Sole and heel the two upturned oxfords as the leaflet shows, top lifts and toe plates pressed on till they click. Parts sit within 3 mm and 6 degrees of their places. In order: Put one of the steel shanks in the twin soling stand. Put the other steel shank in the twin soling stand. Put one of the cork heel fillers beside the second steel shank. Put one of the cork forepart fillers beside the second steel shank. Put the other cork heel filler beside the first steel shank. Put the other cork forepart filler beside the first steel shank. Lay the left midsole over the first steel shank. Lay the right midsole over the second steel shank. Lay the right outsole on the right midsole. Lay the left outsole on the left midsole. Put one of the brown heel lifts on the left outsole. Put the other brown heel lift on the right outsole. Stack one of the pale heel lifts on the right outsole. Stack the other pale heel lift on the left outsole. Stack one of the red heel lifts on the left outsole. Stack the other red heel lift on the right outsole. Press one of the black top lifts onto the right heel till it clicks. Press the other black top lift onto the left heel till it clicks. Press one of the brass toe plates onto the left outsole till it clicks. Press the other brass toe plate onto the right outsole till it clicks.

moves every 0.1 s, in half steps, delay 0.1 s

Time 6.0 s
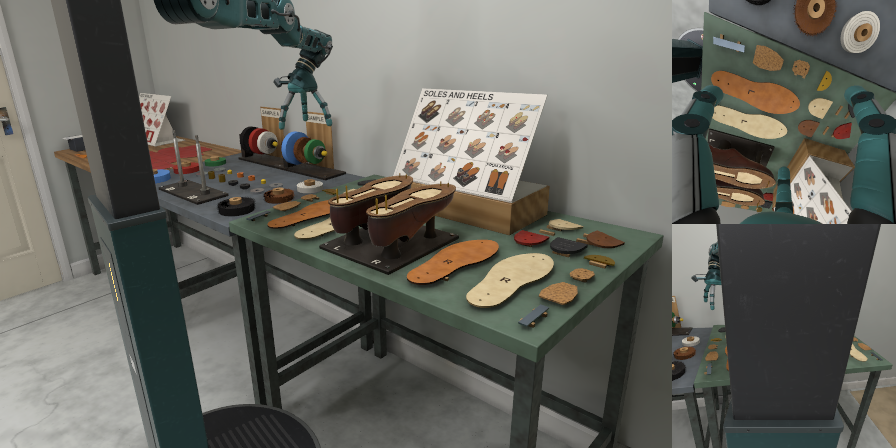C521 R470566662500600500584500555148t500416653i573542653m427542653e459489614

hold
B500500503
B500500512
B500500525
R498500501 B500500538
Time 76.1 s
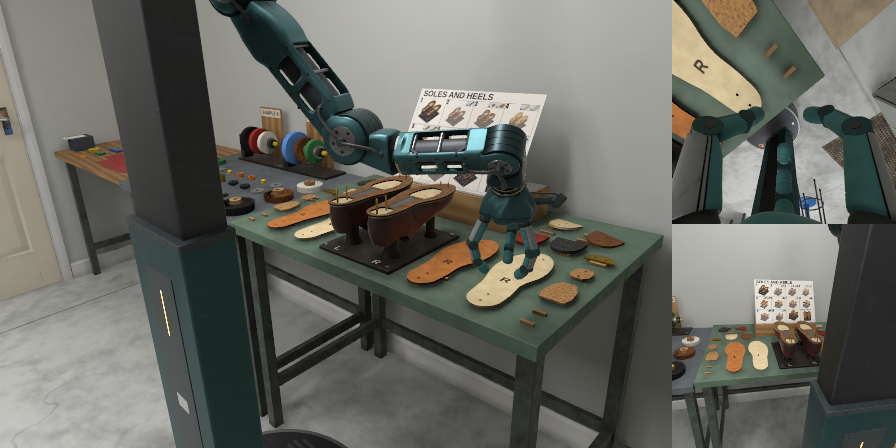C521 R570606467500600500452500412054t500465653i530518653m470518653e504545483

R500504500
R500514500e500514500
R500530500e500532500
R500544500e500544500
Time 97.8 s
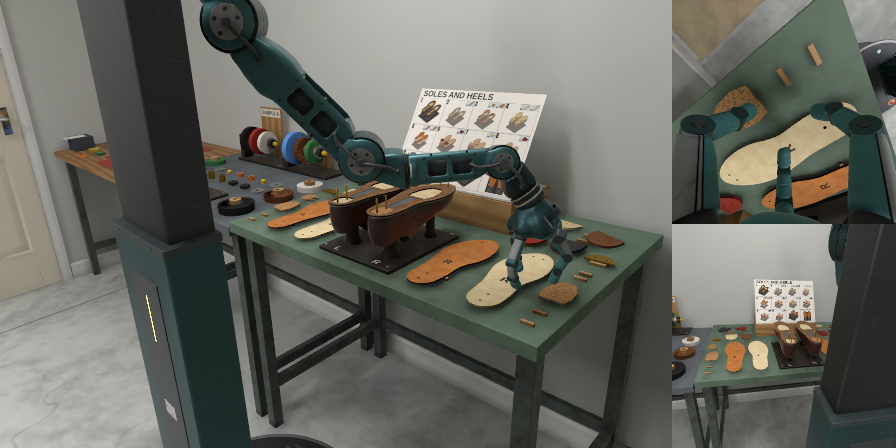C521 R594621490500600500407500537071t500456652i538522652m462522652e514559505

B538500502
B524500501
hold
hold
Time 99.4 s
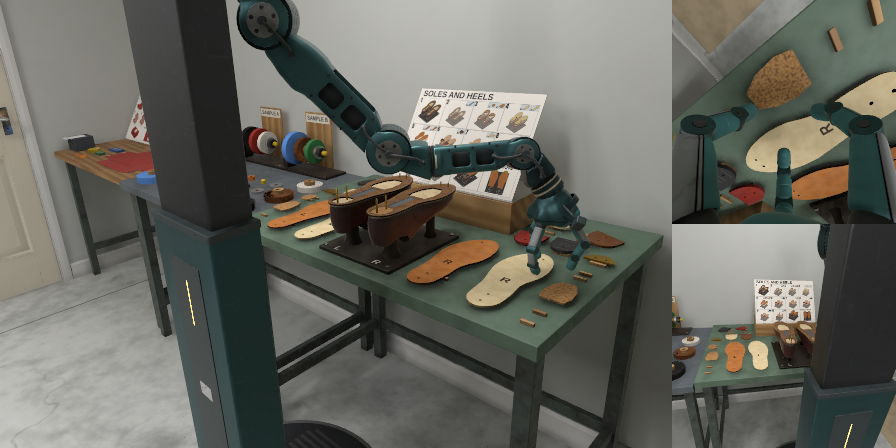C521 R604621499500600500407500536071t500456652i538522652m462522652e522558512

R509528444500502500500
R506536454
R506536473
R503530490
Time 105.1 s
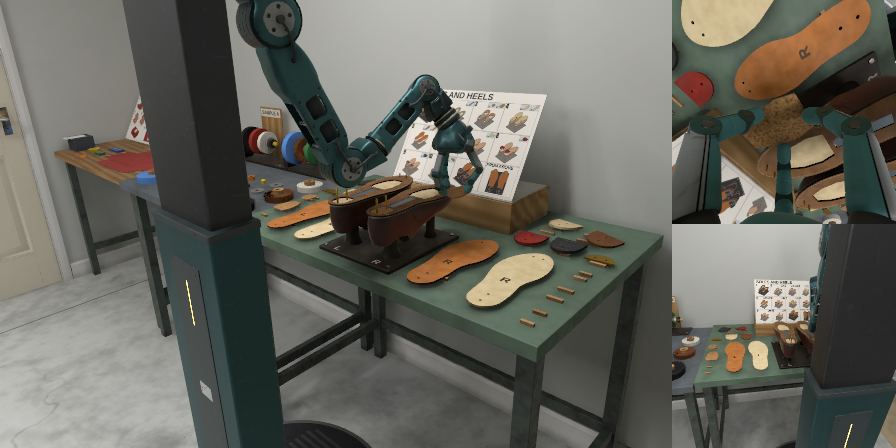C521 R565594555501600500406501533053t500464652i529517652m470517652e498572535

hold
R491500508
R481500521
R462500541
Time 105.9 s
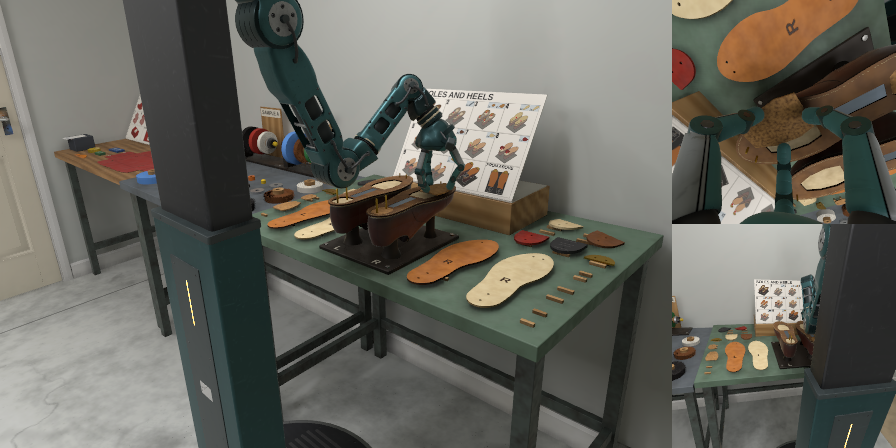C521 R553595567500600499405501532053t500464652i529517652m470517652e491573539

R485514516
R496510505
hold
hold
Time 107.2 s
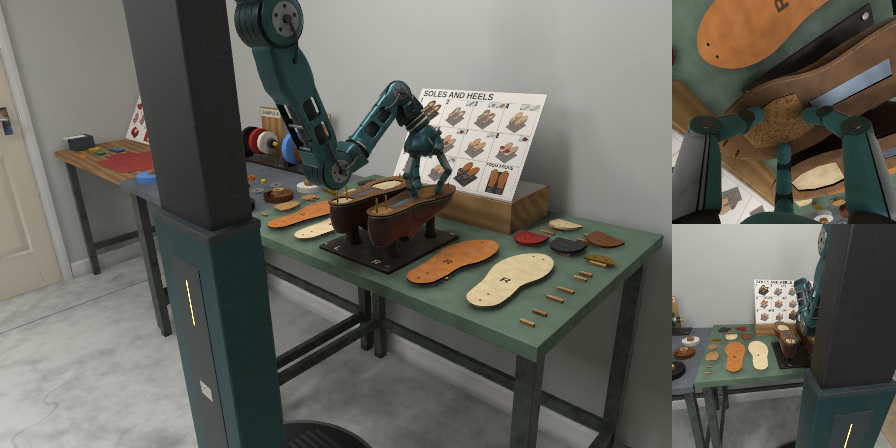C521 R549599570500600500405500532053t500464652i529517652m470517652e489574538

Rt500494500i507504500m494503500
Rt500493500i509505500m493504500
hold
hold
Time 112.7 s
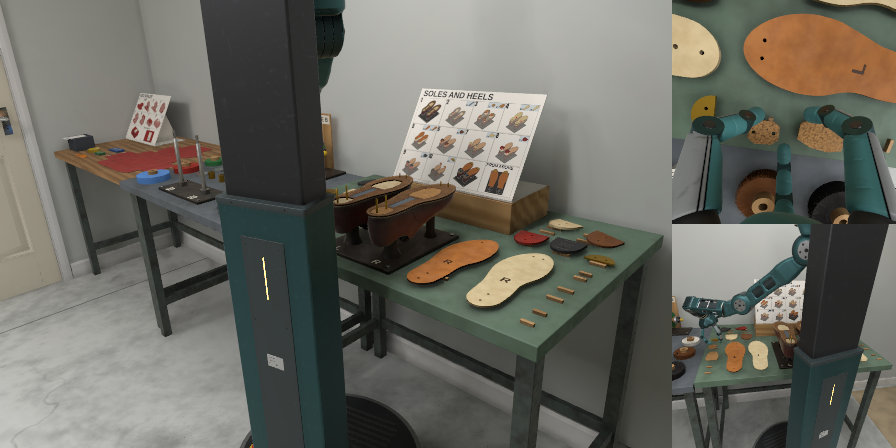C521 R465621673517596479412506453054t500465653i531518652m469518652e465557616

B530501530
R499498496 B516501515
R500496494
hold
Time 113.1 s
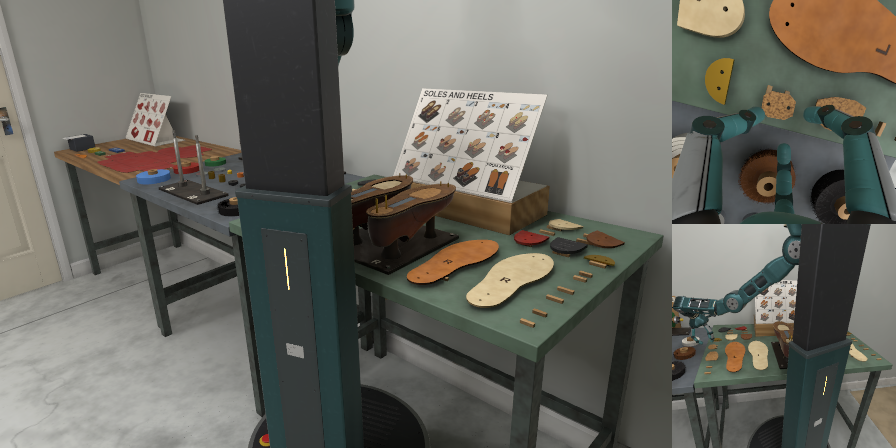C521 R461621680518596480415505448054t500465653i531518652m469518652e464557623

R501498496500500500500
hold
hold
hold
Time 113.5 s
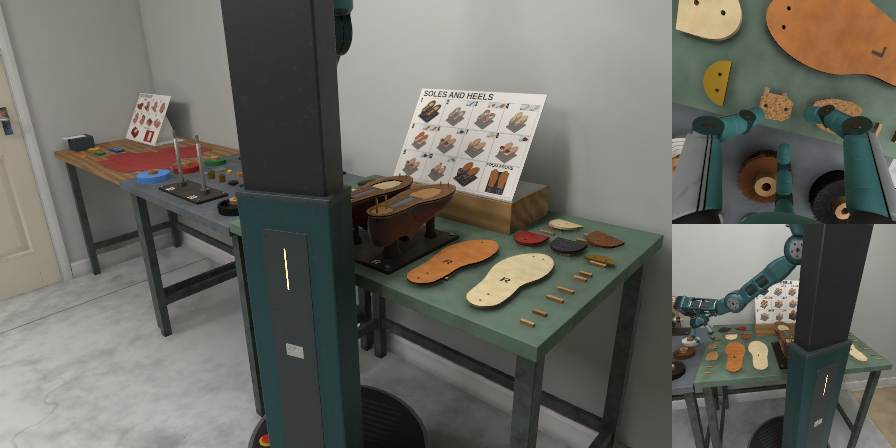C521 R462621680518596480415505448054t500465653i531518652m469518652e464557623

hold
hold
R503498497503500503500 B500500500
R509502499506500506500
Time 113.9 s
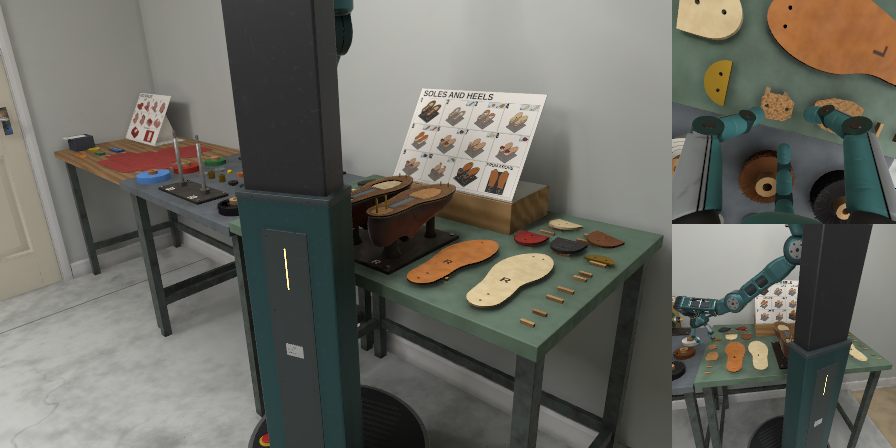C521 R462621679518596480415505448054t500465653i531518653m469518652e464557623

R515508498512502510500
R520512498518502516500
R525520495521502519500
R525528493521502519500
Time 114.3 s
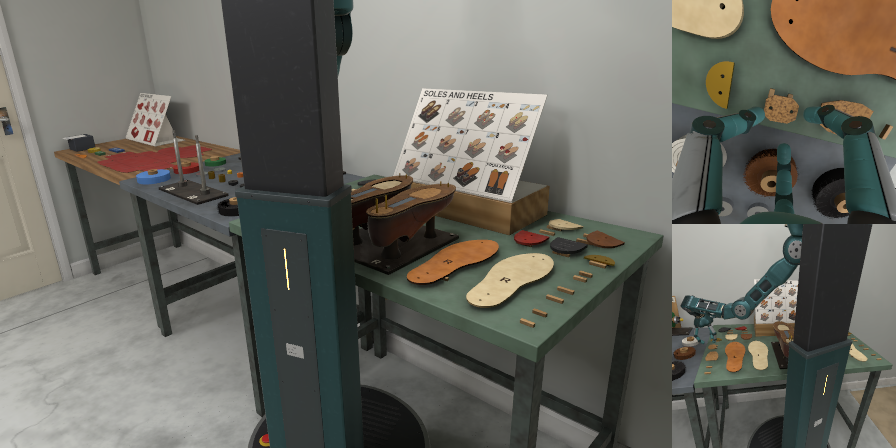C521 R465623679507599492414502450054t500465653i531518652m469518652e471568614

R519534493515502513500
R509534497510500509500
R504528501
R499520502
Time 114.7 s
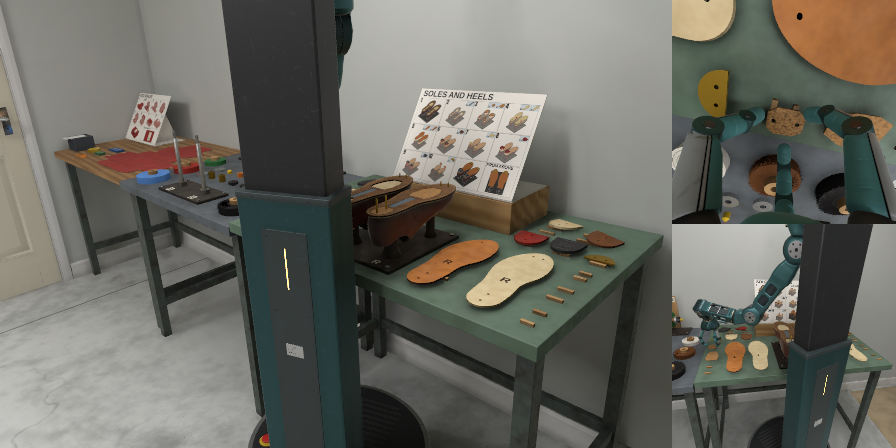C521 R468630679500600500413500450054t500465653i531518653m469518652e476573608

R500510500
hold
hold
hold
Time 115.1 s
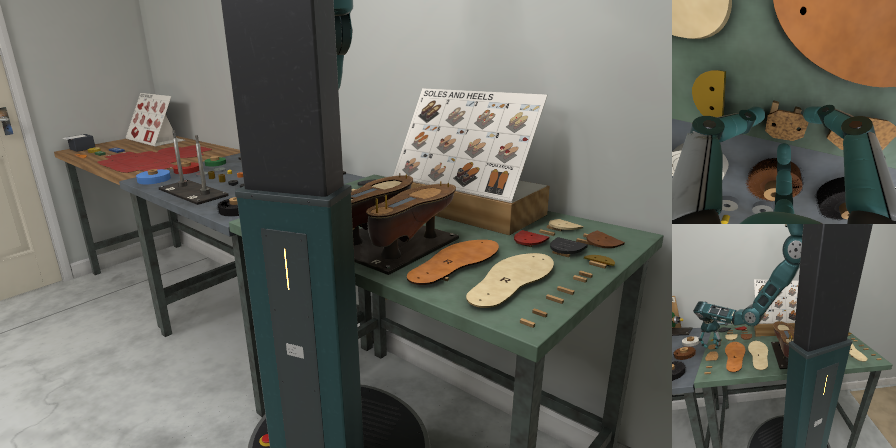C521 R468631679500600500413500450054t500465653i531518653m469518652e476573608

Rt500503500i498499500m502499500
Rt500509500i493496500m507496500
Rt500506500i495497500m504497500
Rt500504499i495497499m504497499
Rt500502500i498499500m501499500
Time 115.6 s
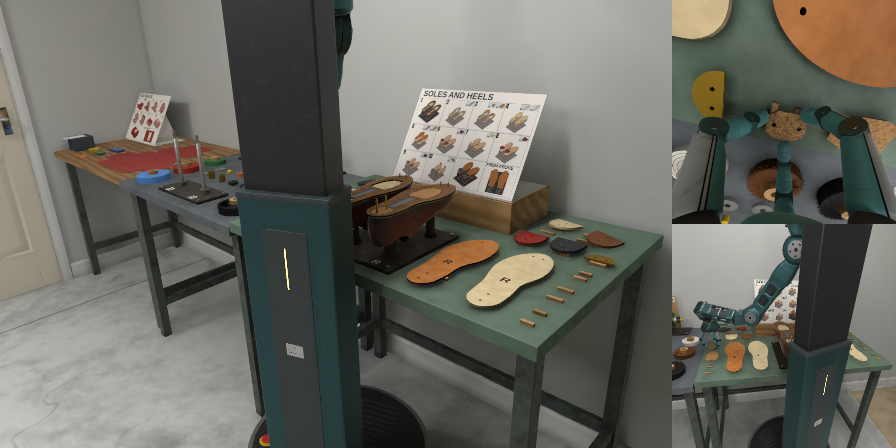C521 R468631679500600500413500450042t500472653i526515653m474515652e476573608

Rt500504500i496498500m503498500
hold
Ri496498500m503498500
R500502500i498499500m501499500
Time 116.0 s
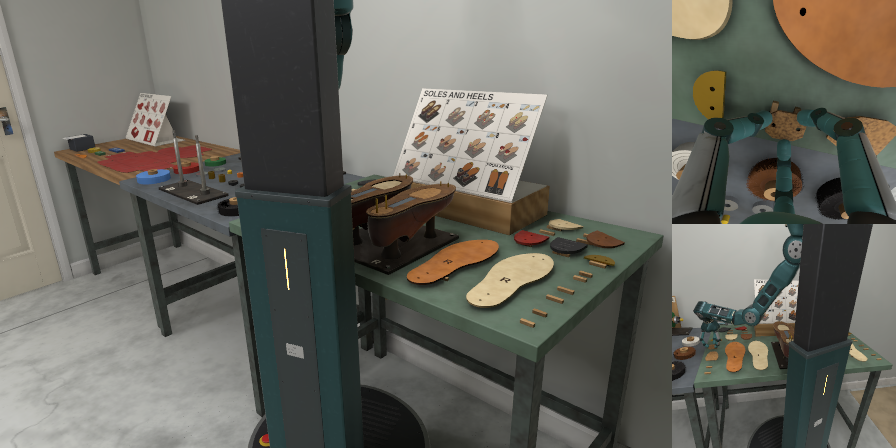C521 R468631679500600500413500450036t500475653i523513653m476514652e476573608

Rt500503499i496498498m504498499
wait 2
R500498500
R500492500
R500486500
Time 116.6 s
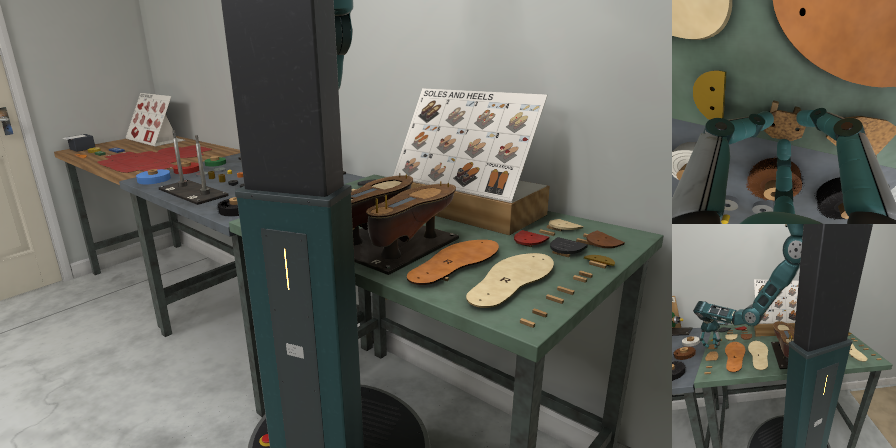C521 R468630679500600500413500450035t500477652i523513652m476514653e476573608

R500480500
R494468505
R488456511
R483464516
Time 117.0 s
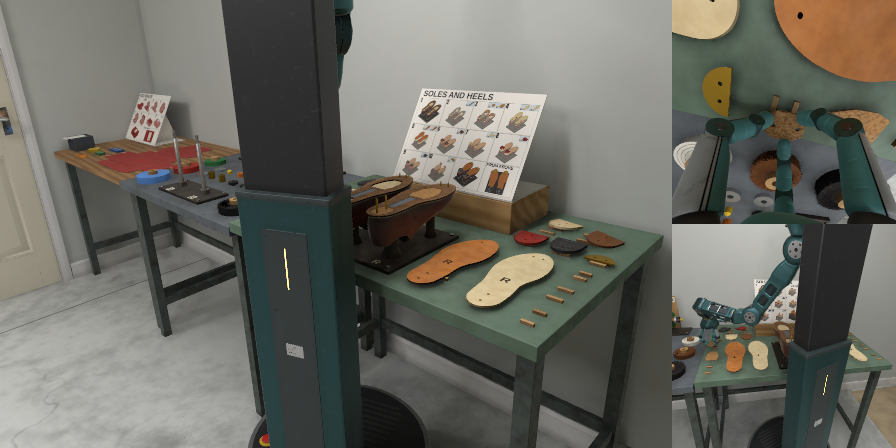C521 R467625679500600500413500450035t500477652i523513652m476514653e476573609

R483480516
R491494510
hold
hold
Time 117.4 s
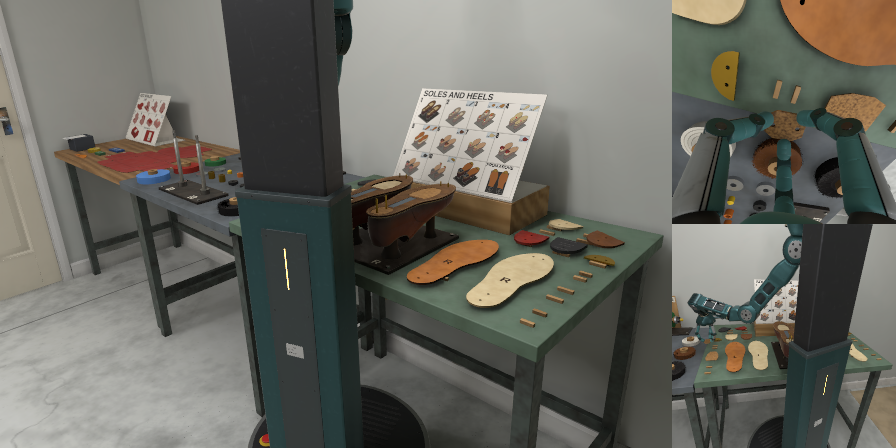C521 R464621682500600500413500450035t500477652i523513652m476514653e473570612

R500500500
hold
B495500498
B486500493
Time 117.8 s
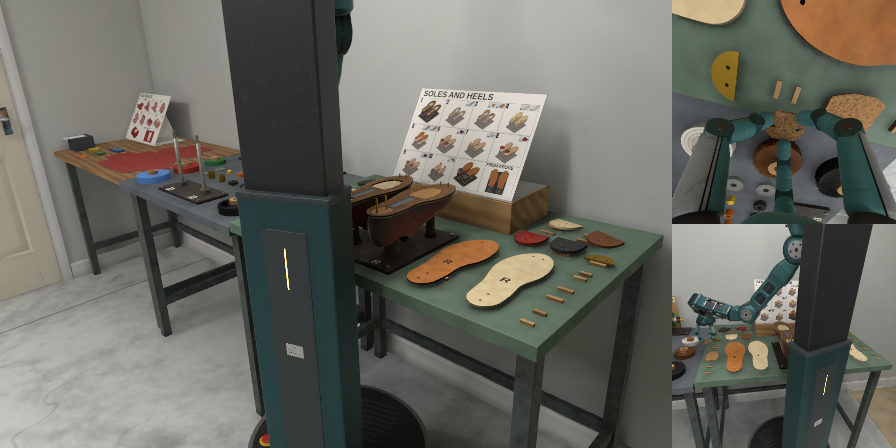C521 R464622682500600500413500450035t500477652i523513652m476514653e473570612

B476500488
B467500484
B458501480
R499498496 B450501476
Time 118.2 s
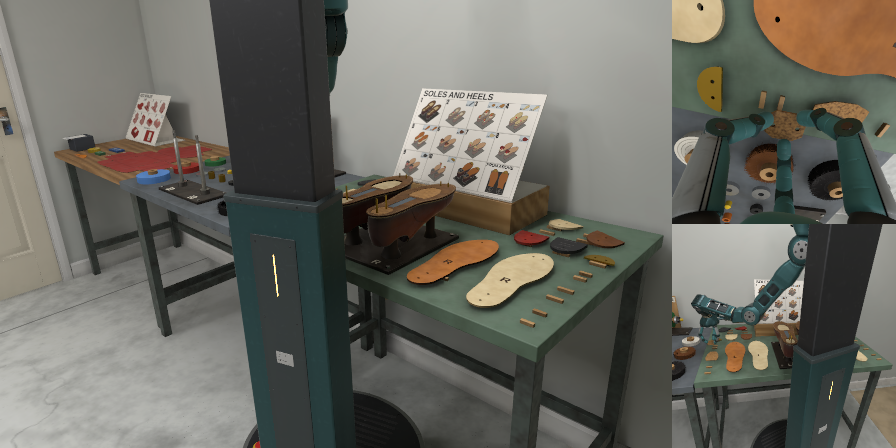C521 R465622671500600500411500455035t500477652i523513652m476514653e470570600

B443501473
B438501471
B433502467
B431502465
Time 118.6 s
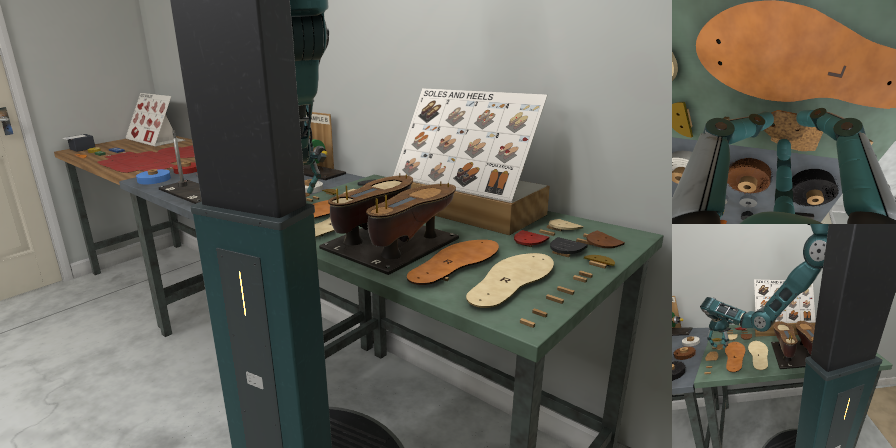C521 R463622649500600500407500462035t500477652i523513652m476514653e463570579

R501498498 B429502465
B430502466
B431502466
B434502468
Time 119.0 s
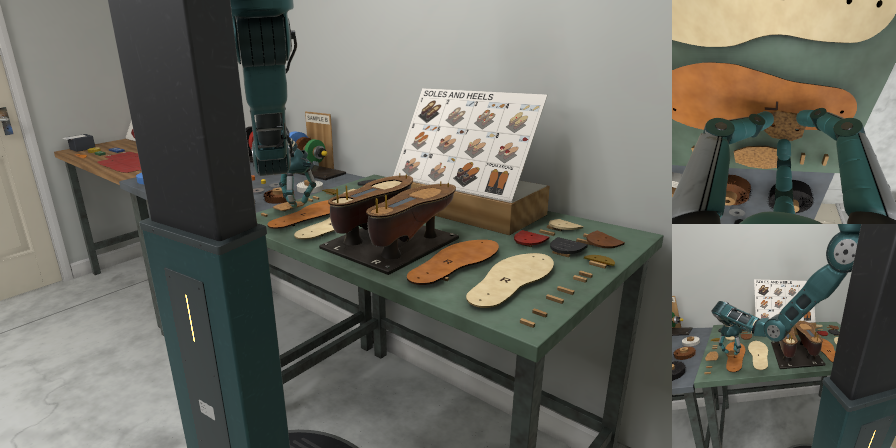C521 R460621627500600500404500471035t500477652i523513652m476514653e455570560

B439502470
B445502473
B451501477
B459501482
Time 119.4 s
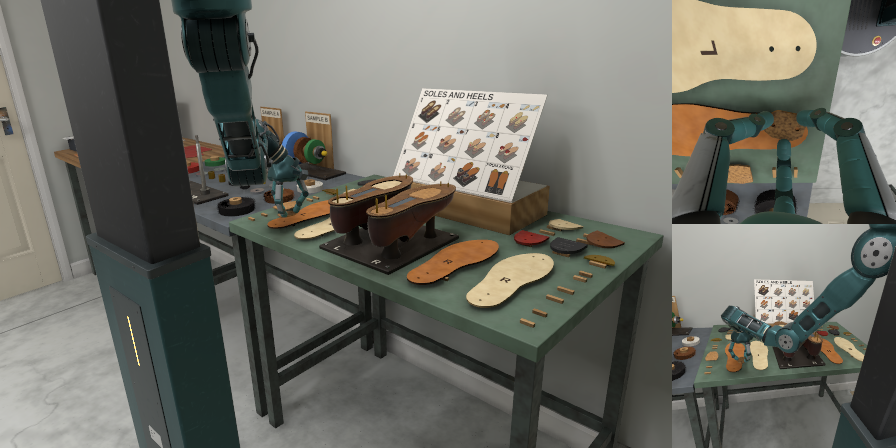C521 R454621605500600500402500480035t500477652i523513652m476514653e441570536

B468501485
R499502504 B478501488
B488501495
hold
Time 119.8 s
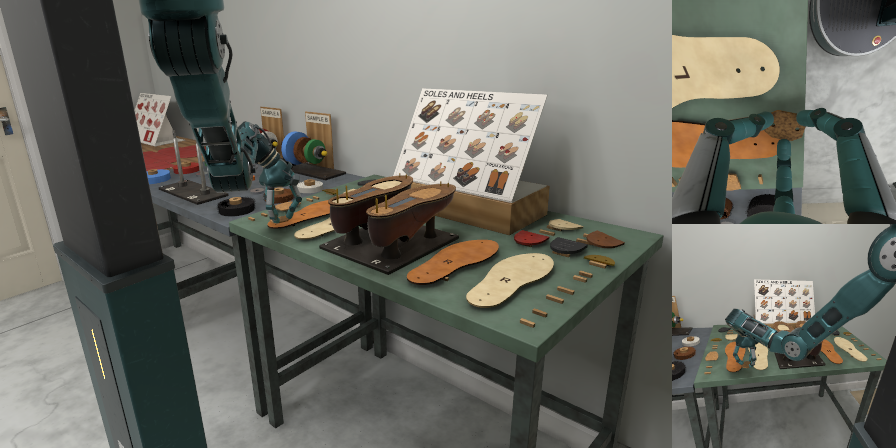C521 R451621597500600500401500483035t500477652i523513652m476514653e436570529

hold
hold
hold
hold
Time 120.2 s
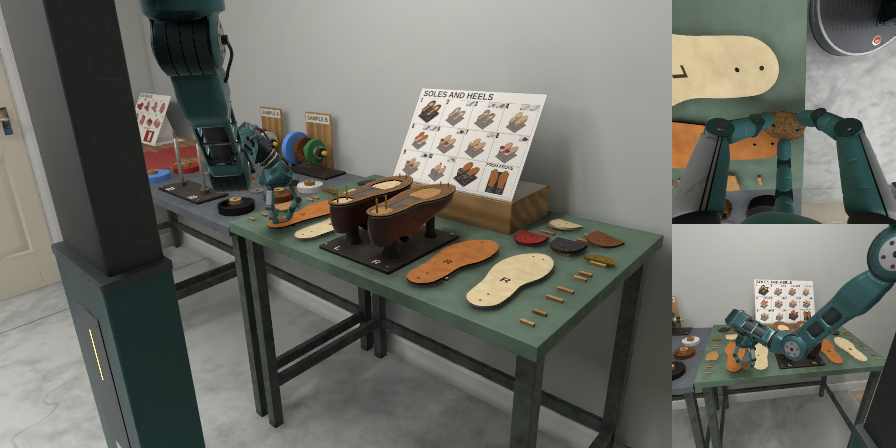C521 R451622597500600500401500483035t500477652i523513652m476514653e435570528

R506490495 B500500500
R514478494500498500500
R530460492500494500500
R541442488500490500500
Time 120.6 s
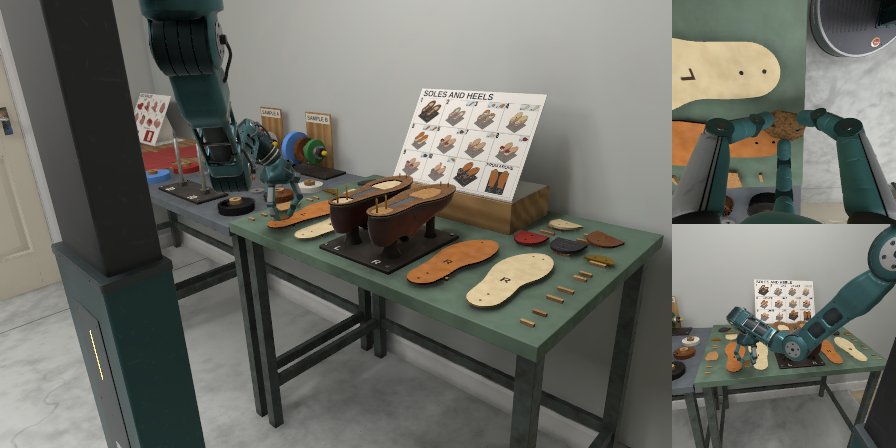C521 R454617596500600500402500481035t500477652i523513652m476514653e437570528

R552426480500490500500
R558420476500488500500
R563420473498486499500
R563422471498486499500
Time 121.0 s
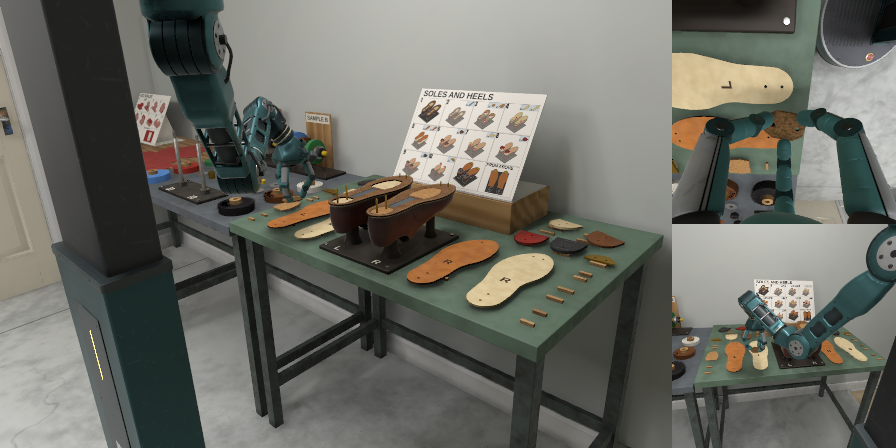C521 R466601591500600500404500473035t500477652i523513652m476514653e442571527

R566426468498486499500
R570434463500484500500
R569454459500484500500
R564474457499484498500
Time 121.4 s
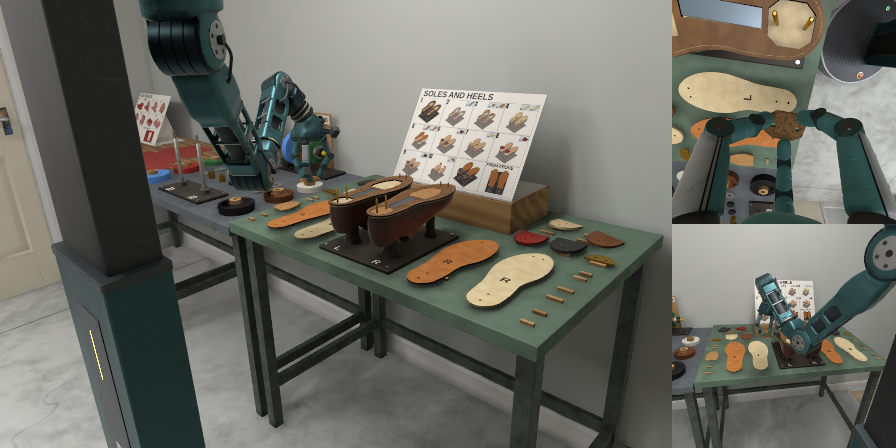C521 R479588585500600500407500463035t500477652i523513652m476514653e448570527

R546492466499488498500
R529498480
R513500491500498500500
hold
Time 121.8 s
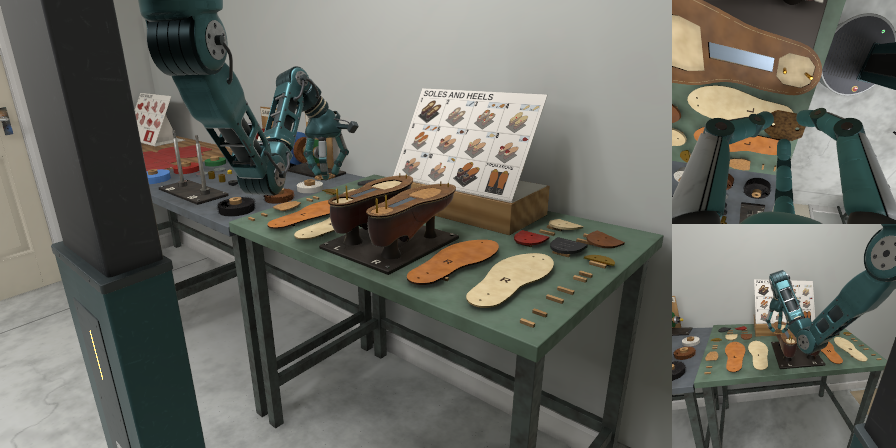C521 R487586578501600500410501457035t500477652i523513652m476514653e453571524

hold
R500500500
R502500499
R512500489
R523500474498498499500
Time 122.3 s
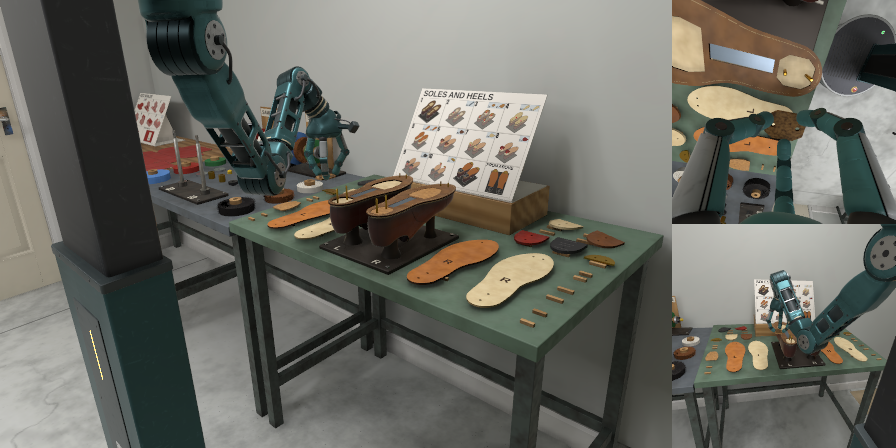C521 R488586578501600500410501457035t500477652i523513652m476514653e454571523

R537502455
R547506443499498498500
R539512455
R522516475
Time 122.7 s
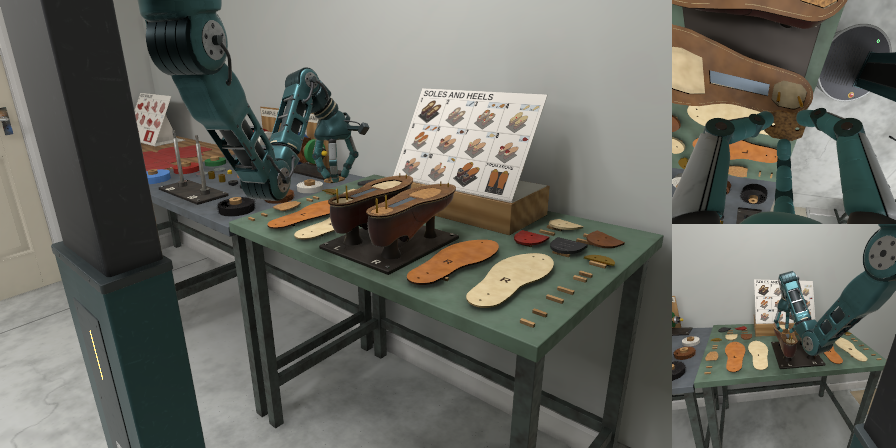C521 R496587569502600499410501456035t500477652i523513652m476514653e457574517

R507510492
R501504498
hold
hold
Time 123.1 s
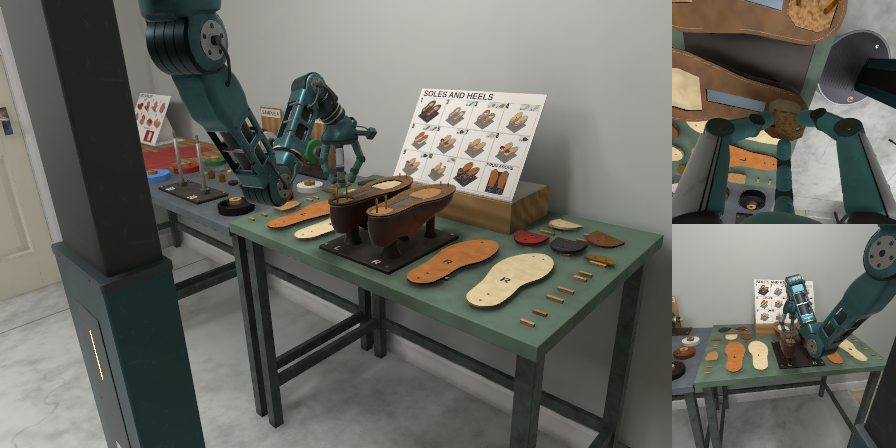C521 R497589567502600499410501456035t500477652i523513652m476514653e457575516

R502504499
R502510499501500502500
R500512500
R500510500
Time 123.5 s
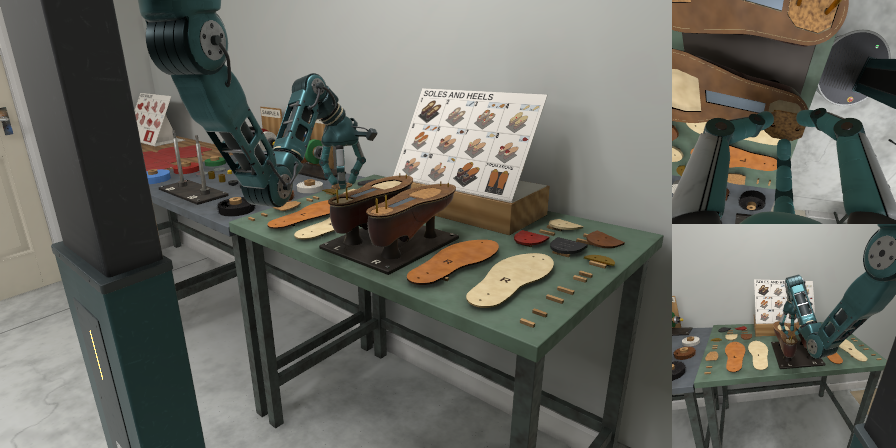C521 R498590567501600499410501456035t500477652i523513652m476514653e457575515

R500508500
hold
hold
hold
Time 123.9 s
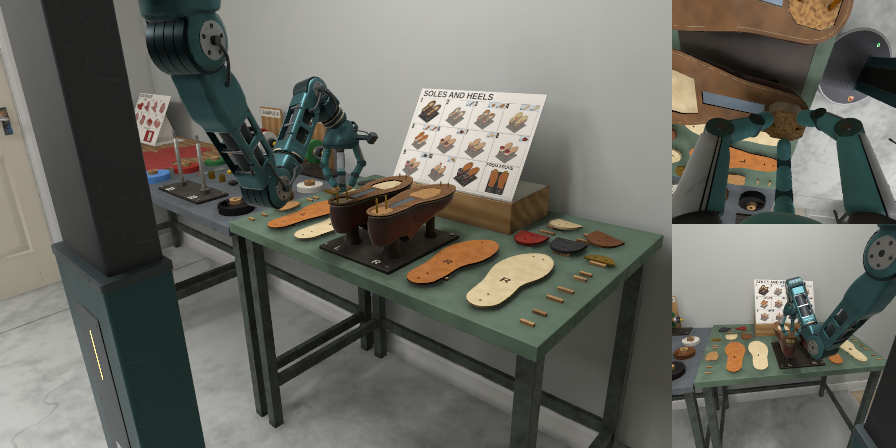C521 R498591567501600499410501456035t500477652i523513652m476514653e457576514

R500508500
R500518500
R500528500502500501500
R500530500
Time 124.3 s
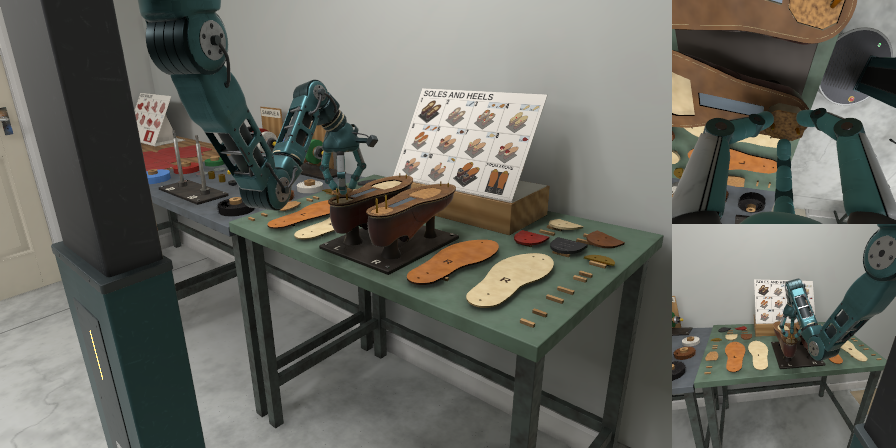C521 R498594567501600500410501456035t500477652i523513652m476514653e456576514

R501524498
R500518500
R500510500
hold
